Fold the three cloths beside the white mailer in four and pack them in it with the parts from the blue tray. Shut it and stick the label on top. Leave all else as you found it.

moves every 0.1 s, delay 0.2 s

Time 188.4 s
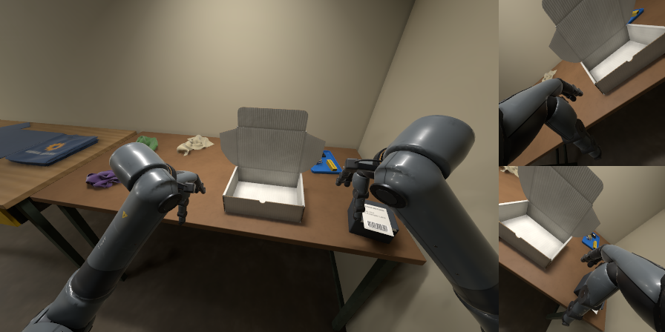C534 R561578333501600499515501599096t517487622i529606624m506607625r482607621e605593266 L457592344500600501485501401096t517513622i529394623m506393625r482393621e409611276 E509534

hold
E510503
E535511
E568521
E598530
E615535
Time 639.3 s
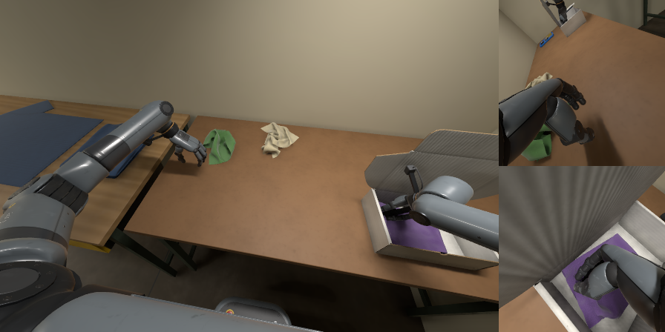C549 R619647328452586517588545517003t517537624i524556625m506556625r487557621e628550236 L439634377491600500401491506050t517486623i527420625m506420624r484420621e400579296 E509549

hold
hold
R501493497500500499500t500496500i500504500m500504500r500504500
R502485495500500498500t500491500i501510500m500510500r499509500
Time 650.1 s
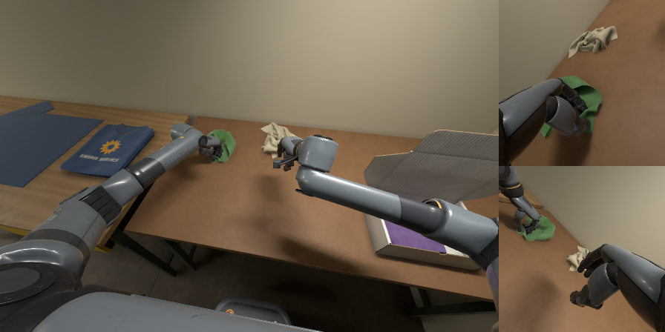C549 R529614357497598517488483598040t517518624i526575625m506575625r485575621e608578274 L458650399501600501438501421007t517467624i524443625m506443625r486443621e411590298 E509549

L498504499500500501500t500494500i499508498m500505500r501506500
Lt500493500m500506500r501506500
Lt500498499m500506499
Lt501490497i499506498m500503498
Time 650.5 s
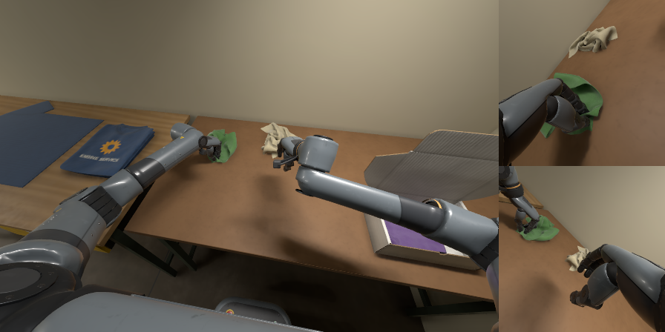C549 R529614357497598517488483598040t517518624i526575625m506575625r485575621e608578274 L458650399500600501438501421000t516463625i524448625m506448626r487450621e411591298 E509549

Lt502483494i499511496m500505497
L499504499t503476491i499514494m500506496r500501500
Lm500506497
hold
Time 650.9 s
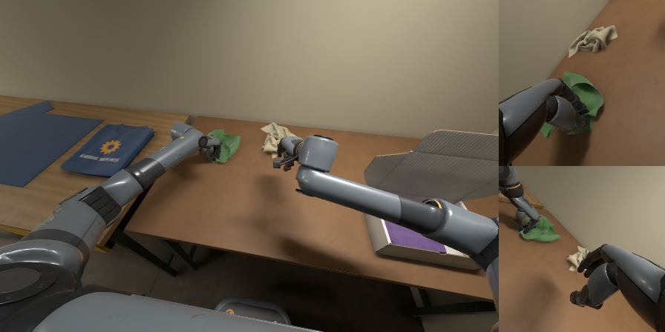C549 R529614357497598517488483598040t517518624i526575625m506575625r485575621e609578274 L458650399500600501438501421000t516463624i524449625m506449625r487452621e411591298 E509549

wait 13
R501500501501500500500 L499496500500500499500
R502500500 L499486501501499499500
R503500499502500500500 L499473502502499498500
R503500498503500500500 L500464501503500498500
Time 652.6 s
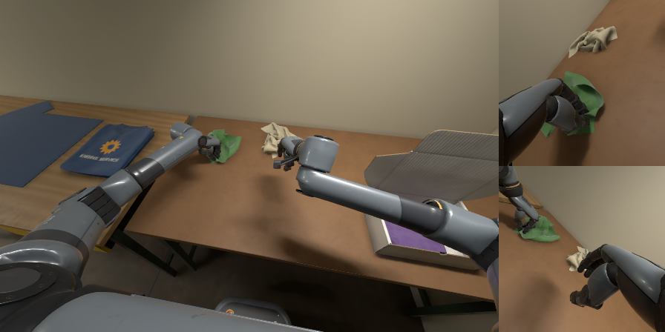C549 R530614357497598518488482598040t517518624i526575625m506575625r485575621e609578273 L458647399501600502439502421000t516462624i524448625m506449625r487453621e410590297 E509549

R504500498504500500500 L500461501503500497500
R504501499504500500500 L499461501503500497500
R505502499504500500500 L499461500503500496500
R505502498505500501500 L500462499505500496500
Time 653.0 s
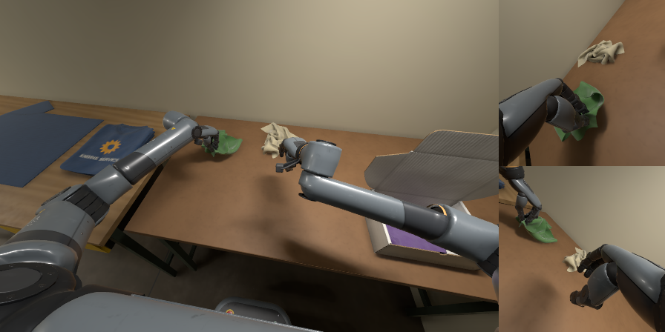C549 R531615357497597524488476596040t517518624i526575625m506575625r485575621e610579270 L458629400505600507439509421000t516462624i524448625m506449625r487453621e405586296 E509549

R505502495505500501500 L501462498506499495500
R505502493505500501500 L502461497507499495500
R505503493506500500500 L502461496507499495500
R505503493506500500500 L503462496507499494500
